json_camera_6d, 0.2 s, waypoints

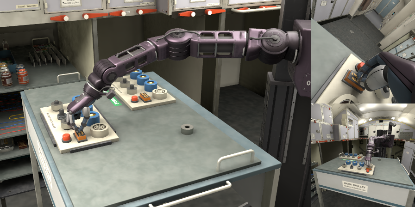R -241 80 1229, -1 91 41, -93 14 -34, 0, tips 13 37 102, 19 46 104, 5 45 104, -8 34 55, -18 33 49. Base. Camera 1438, 0 -91 -41
{"arm": {"position": [-0.241, 0.080, 1.229], "rotation": [0.370, 0.382, -0.847, -0.929, 0.144, -0.341], "gripper": 0.000, "thumb": [0.013, 0.037, 0.102], "index": [0.019, 0.046, 0.104], "middle": [0.005, 0.045, 0.104], "ring": [-0.008, 0.034, 0.055], "little": [-0.018, 0.033, 0.049]}, "base": [0.000, 0.000, 0.000]}

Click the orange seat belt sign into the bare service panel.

{"arm": {"position": [-0.243, 0.093, 1.234], "rotation": [0.370, 0.382, -0.847, -0.929, 0.145, -0.341], "gripper": 0.005, "thumb": [0.013, 0.031, 0.104], "index": [0.020, 0.049, 0.105], "middle": [0.005, 0.048, 0.105], "ring": [-0.008, 0.034, 0.056], "little": [-0.017, 0.033, 0.050]}, "base": [0.000, 0.000, 0.000]}
